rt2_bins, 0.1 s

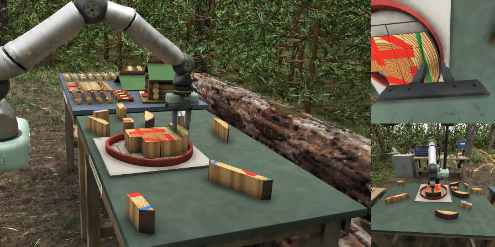R 654 -19 94, 0 0 -100, 100 0 0, 38. Base. Camera 170 -1289 497, 35 89 -28, 93 -36 4

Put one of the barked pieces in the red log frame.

0 128 128 126 128 128 128 190 128 128 128
